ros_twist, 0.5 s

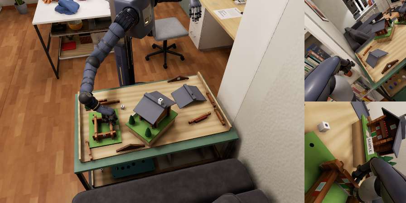R 197 -695 80, 26 -30 -92, 78 62 1, 7, tips 15 35 124, 23 58 125, 6 57 125, -10 43 56, -22 42 51. L 389 190 379, 13 -22 -97, -48 84 -26, 96, tips 15 12 123, 21 -106 124, 4 -106 125, -13 -107 122, -28 -104 102. Base. Camera 761 -1305 1144, -28 61 -74, 91 42 -1

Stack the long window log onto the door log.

right_twist: {linear: {x: -0.001, y: -0.001, z: 0.013}, angular: {x: 0.00, y: 0.00, z: 0.00}}
right_gripper: {position: 0.012}
right_thumb: {thumb_x: -0.001, thumb_y: -0.023, thumb_z: 0.005}
right_index: {index_x: 0.001, index_y: 0.014, index_z: 0.003}
right_middle: {middle_x: 0.001, middle_y: 0.014, middle_z: 0.004}
right_ring: {ring_x: 0.000, ring_y: 0.000, ring_z: 0.000}
right_little: {little_x: 0.000, little_y: 0.000, little_z: 0.000}
left_twist: {linear: {x: 0.000, y: 0.000, z: 0.000}, angular: {x: 0.00, y: 0.00, z: 0.00}}
left_gripper: {position: 0.096}
left_thumb: {thumb_x: 0.000, thumb_y: 0.000, thumb_z: 0.000}
left_index: {index_x: 0.000, index_y: 0.000, index_z: 0.000}
left_middle: {middle_x: 0.000, middle_y: 0.000, middle_z: 0.000}
left_ring: {ring_x: 0.000, ring_y: 0.000, ring_z: 0.000}
left_little: {little_x: 0.000, little_y: 0.000, little_z: 0.000}
cmd_vel: {linear: {x: 0.000, y: 0.000}, angular: {z: 0.000}}
